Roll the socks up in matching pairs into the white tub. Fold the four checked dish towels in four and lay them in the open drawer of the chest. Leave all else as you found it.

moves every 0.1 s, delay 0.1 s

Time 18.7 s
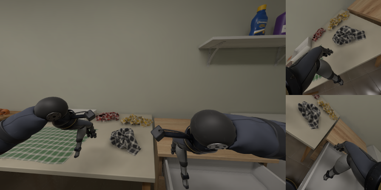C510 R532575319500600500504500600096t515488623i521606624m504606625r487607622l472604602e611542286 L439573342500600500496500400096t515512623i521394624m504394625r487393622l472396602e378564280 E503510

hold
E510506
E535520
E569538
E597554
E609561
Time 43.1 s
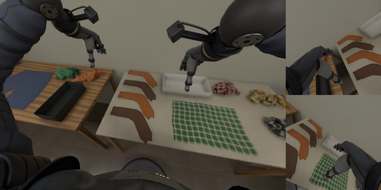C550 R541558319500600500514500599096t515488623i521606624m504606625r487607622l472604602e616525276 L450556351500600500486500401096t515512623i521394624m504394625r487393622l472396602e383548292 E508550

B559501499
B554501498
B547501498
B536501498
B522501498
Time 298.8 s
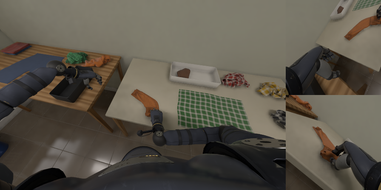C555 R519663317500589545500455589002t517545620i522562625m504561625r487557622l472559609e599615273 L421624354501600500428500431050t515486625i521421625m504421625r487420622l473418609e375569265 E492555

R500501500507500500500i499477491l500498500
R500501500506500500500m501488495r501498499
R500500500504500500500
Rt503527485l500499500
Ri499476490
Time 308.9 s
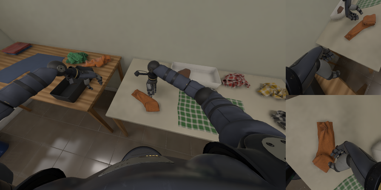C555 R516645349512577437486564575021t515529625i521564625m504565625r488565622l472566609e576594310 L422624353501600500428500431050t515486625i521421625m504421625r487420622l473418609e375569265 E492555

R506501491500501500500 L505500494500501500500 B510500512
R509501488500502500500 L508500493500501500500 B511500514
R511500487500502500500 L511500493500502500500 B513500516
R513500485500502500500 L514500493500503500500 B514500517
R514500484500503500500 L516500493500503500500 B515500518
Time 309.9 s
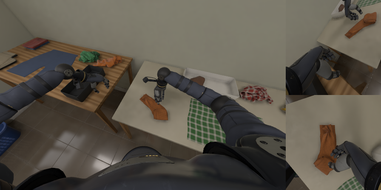C555 R528645334506577437493564577021t515529625i521564625m504565625r488565622l472566609e594597300 L436624346500600500422500437050t515486625i521421625m504421625r487420622l473418609e375570265 E492555

R514500488499503500500 L515499497500503500500 B510500513
R512500490500503500500e515496493 L513500498500503500500 B508500510
R510500492500502500500 L511500499500502500500 B506500507
R508500494500502500500 L509500501500502500500
R506499497 L508499502500502500500
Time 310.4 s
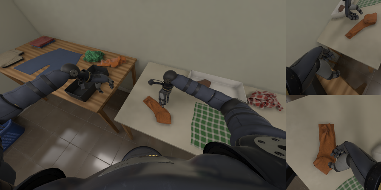C555 R535645328503577436497564577021t515529625i521564625m504565625r488565622l472566609e603595295 L443623345500600500419500441050t515486625i521421625m504421625r487420622l473418609e377571268 E492555

R505499498500501500500 L506499502
R504500498500501500500 L504499501500501500500
hold
hold
hold
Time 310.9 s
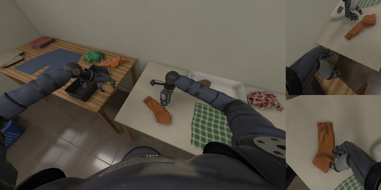C555 R537645327502577436498564577021t515529625i521564625m504565625r488565622l472566609e604595294 L445623346500600500418500443050t515486625i521421625m504421625r487420622l473418609e378571270 E492555

hold
R501499497504501500500t500499500i500501500m500501500r500501500l500502500
R501497493508501500500t500498500i500503500m500502500r500503500l500503500
R502496491509501500500
R501497491509501500500t500497500i500503500m500503500r500503500l500503500
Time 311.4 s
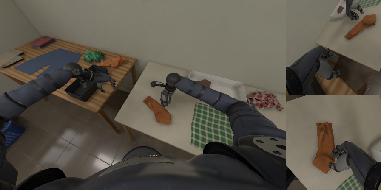C555 R537644325501582443499557582024t515527625i521567625m504566625r488567622l472569609e607594292 L445623346500600500418500443050t515486625i521421625m504421625r487420622l473418609e378571270 E492555

R501497491511502500500r500502500
R501498490512502500500t500497500i500503500m500503500r500503500l500503500
R502498489513502500500t500497500m500503500r500503500l500503500
R502498487513502500500t500497500i500503500m500503500r500503500l500503500
R502498487515502500500t500496500i500503500m500504500r500503500l500504500
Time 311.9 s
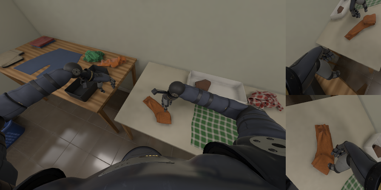C555 R538643321500592461502539592031t515524625i521570625m504570625r488571622l472573609e612594287 L445623346500600500418500443050t515486625i521421625m504421625r487420622l473418609e378571270 E492555

R502499486516502499500i500503500r500503500
R501501485516502499500t500496500i500504500m500504500r500504500l500504500
R501502485517502499500
R501505484518502499500t500496500i500504500m500504500r500504500l500504500
R501509483517503499500
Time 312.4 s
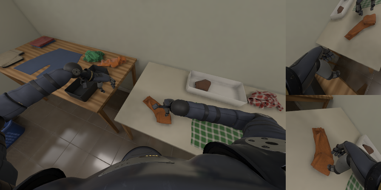C555 R539644314500600495506505600042t514519625i521576625m504576625r488576622l472578610e617596276 L445623346500600500418500443050t515486625i521421625m504421625r487420622l473418609e378571270 E492555

R500513483517503499500t501496500i500504500m500503500r500503500l500504500
R500515485517502498500t501497500r500502500
R500516488516502498500t500496500i500503500m500503500r500503500l501503500e496512485
R500515490514502499500t500497500i500503500r500503500
R500514493512501499500t500497500m500503500r500503500l500502500
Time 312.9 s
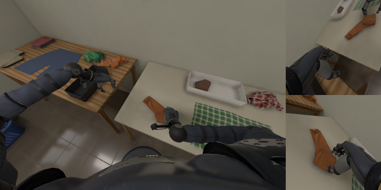C555 R539652308503597524510476596052t515514625i521580625m504580625r487581622l473583610e616603267 L445623346500600500418500443050t515486625i521421625m504421625r487420622l473418609e378572270 E492555

R500514496510501499500
R500513499507501499500
R499513499504500500500
R500512500502500500500
R501511500502500500500
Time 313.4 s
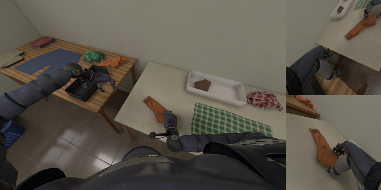C555 R539658307504594535511465593055t515512625i521582625m504582625r487582622l472584610e614607263 L445623346500600500418500443050t515486625i521421625m504421625r487420622l473418609e378572270 E492555

R500507499501500500500
hold
hold
hold
R500501501498500500500t500501500i500499500m500499500r500499500l500499500
R500502502495500500500m501500500r500497500l500497500
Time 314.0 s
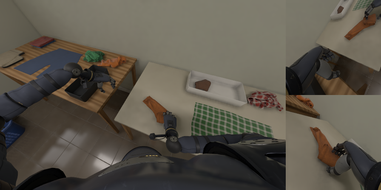C555 R539660307504593536511464593055t515512625i521582625m504582625r487582622l472584610e614608262 L445623346500600500418500443050t515486625i521421625m504421625r487420622l473418609e378572270 E492555

R500502502494500501500t500507499i500497500m501498500r500494500l500494500
R500502502494500501500t501514498i499493499m500496499
R501502502494500500500t502524496i499488499m500493499r500496500
R501502502495500500500t503531491i499482497m500490498r500496500l500497500
R500501502497500501500t501521494i500486498m500491499r500494500l500495500
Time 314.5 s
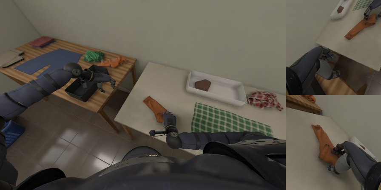C555 R539662307503596526511473596036t516526623i521575625m504578625r487577622l472578610e614606264 L445623346500600500418500443050t515486625i521421625m504421625r487420622l473418609e378572270 E492555

Rt500508498i500492499m500493500r500494500l500494500
R500500501500500500500t499495502i500499500m500498500r500497500l500497500
R500501501501500499500t499486505i500503501m500501501r500500499
R500501502502500499500t498481505i501507501m500503501r500502500l500502500
R501501502502500500500i501505501m500500501r500499500l501500500
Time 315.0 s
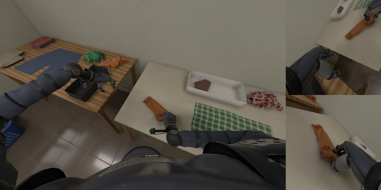C555 R539662308503597524511475596015t516538620i520565624m504570624r488570622l472573610e614606265 L445623346500600500418500443050t515486625i521421625m504421625r487420622l473418609e378572270 E492555

R501501502502500500500t499492502i501503501m500499501r500499500
R501501502502500500500t500500501i500499501m500497501r500497500l500496500
R500500502503500500500t501507499i500499500m499500500r500496500l500495500
R500500502505500499500t502521494i499491498m500496498r500496500l500495500e499501502
R500501502506500499500t504533487i499484495m500492497r500496500l500496500
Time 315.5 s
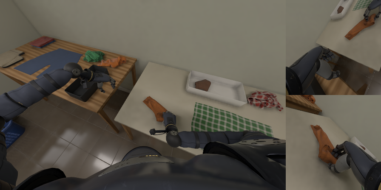C555 R539662309503596529511471595029t515526624i521569625m504569625r488569622l472570610e614606264 L445623346500600500418500443050t515486625i521421625m504421625r487420622l473418609e378572270 E492555

R500501502506500499500t504533485i499482494m501491497
R500501501506500500500i500485495m500492498r500497500l500498500
R500501500506500500500t503521490i500484495m500492498l500498500
R500502501506500499500t503521489r500497500l500497500
R500501501506500499500t503522489i499482494m501491498r500497500l500497500
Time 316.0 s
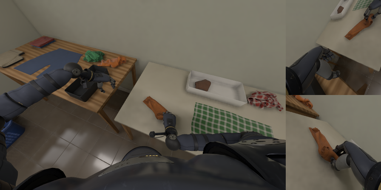C555 R539662310505591541510459591004t516545619i521564624m504564624r488563622l472565610e613608263 L445623346500600500418500443050t515486625i521421625m504421625r487420622l473418609e378572270 E492555

R501501501507500499500t503523488i499480493m501490497r500496500l500497500
R501501501507500499500l500497500
R500501501506500499500t503524487i498479492m500489496
R500501500506500499500r500498500l500498500
R500501500507500500500i498478492m500489496
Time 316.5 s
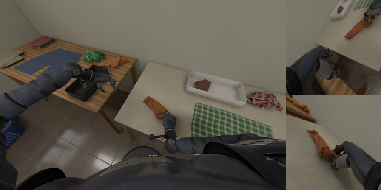C555 R539662311506585552509448585003t516546620i521564625m504563625r487560622l472561610e611610262 L445623346500600500418500443050t515486625i521421625m504421625r487420622l473418609e378572270 E492555

R500502500507500500500r500498500l500499500
R500501500506500499500t504524486m501488495l500499500
R500501500506500499500t504525486i501477491r500498500
Rl500499500
hold
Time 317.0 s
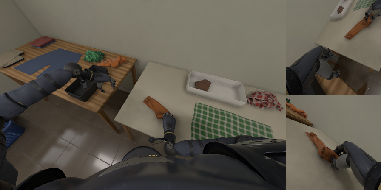C555 R539662312507579561509439579002t516546620i520564625m504563625r487558622l472560610e610612261 L445623346500600500418500443050t515486625i521421625m504421625r487420622l473418609e378572270 E492555

R500500500
hold
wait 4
R500497501497499500500
R500493501494498500500
R500490501493498501500
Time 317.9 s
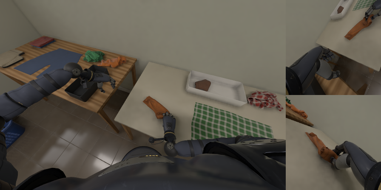C555 R539662312506581559508441580002t517547620i522564626m504563625r487558622l472559610e610611261 L445623346500600500418500443050t515486625i521421625m504421625r487420622l473418609e378572270 E492555

R500490501492498501500
R500491502491497501500
R501491502491497500500e509489509
R500491502491497500500e508489510
R499492502491497500500
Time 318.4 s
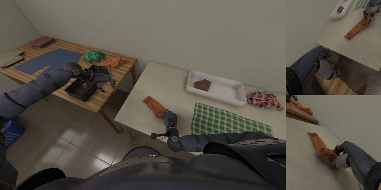C555 R539656312503590544504456590002t517546620i522564626m504563625r487557622l472559610e616605265 L445623346500600500418500443050t515486625i521421625m504421625r487420622l473418609e378571270 E492555

R500493503490496500500l500499500
R500493504490496500500
R500493504489495499500
R499493505488495499500i498477491
R499493506488495499500t503526485m500488495
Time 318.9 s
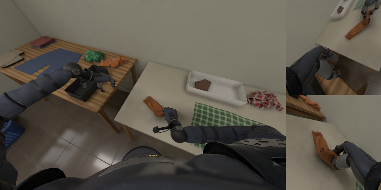C555 R539653313501596528497472596002t517546620i522564626m504562625r487557622l472558610e619600268 L445623346500600500418500443050t515486625i521421625m504421625r487420622l473418609e378571270 E492555

R499493506487495500500
R498494506486494500500r500499500
R499495507486494499500i498476491
R499496508486494499500
R498497508486494499500
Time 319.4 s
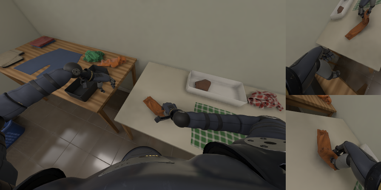C555 R538650316501600503487497599002t517546621i522564626m503561625r487556622l472558610e621593275 L445623346500600500418500443050t515486625i521421625m504421625r487420622l473418609e378571270 E492555

R497499508486493497500t503527484m501488495r500499499l501499500e496491518
R497500508486492496500i498476490e493492520
R497500509487491496500
R496500509487491496500t502528484r500499500
R496500509487491496500
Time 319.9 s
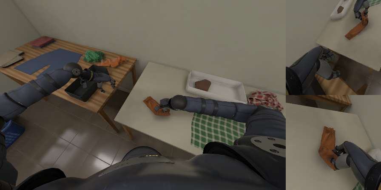C555 R537650319509597479473523594002t518545621i523563626m503560625r487555621l473557610e618588284 L445623346500600500418500443050t515486625i521421625m504421625r487420622l473418609e378571270 E492555

R495501509487491495500
R496501509488491495500
R495501508488492496500
R496501508488492496500
R496501507489492496500
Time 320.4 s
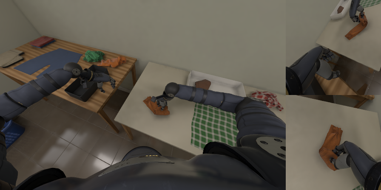C555 R535650323522589459462546580001t518545621i523563626m503560625r487555621l473557610e610588293 L445623346500600500418500443050t515486625i521421625m504421625r487420622l473418609e378571270 E492555

R495502507490492495500
R495503506491493494500
R495503505493493494500
R496504505493493495500
R496504505493493495500
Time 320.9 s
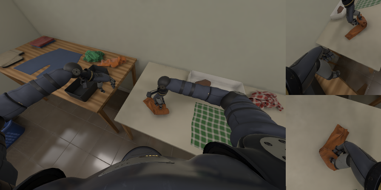C555 R533651326537578449457563565001t518545621i523563626m503560625r487555621l473557610e600590302 L445623346500600500418500443050t515486625i521421625m504421625r487420622l473418609e378571270 E492555

R496505504494493495500
R496505504494494495500
R496505503494495495500
R496505503495495496500
R497505503495494496500
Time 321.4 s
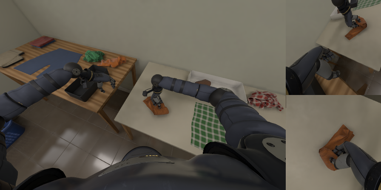C555 R532654328549567445457574551001t519545621i523563626m503560625r487555621l473557610e590591307 L445623346500600500418500443050t515486625i521421625m504421625r487420622l473418609e378571270 E492555

R497505503495494496500
R497505503495495497500
hold
hold
R500500500500500499500
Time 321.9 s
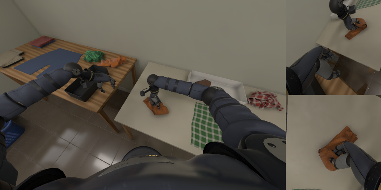C555 R531656330557561444457580542001t519545621i523563626m503560625r487555621l473557610e583591310 L445623346500600500418500443050t515486625i521421625m504421625r487420622l473418609e378571270 E492555

hold
hold
R499500501
R498500502500499500500
R497500503499498500500
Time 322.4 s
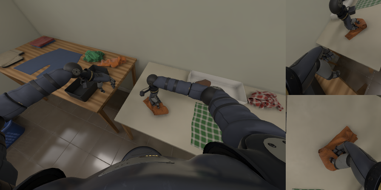C555 R530656330557560444457580542001t519545621i523563626m503560625r487555621l473557610e582591310 L445623346500600500418500443050t515486625i521421625m504421625r487420622l473418609e378571270 E492555

R497500503
R497500502499498499500
R497500502
hold
hold
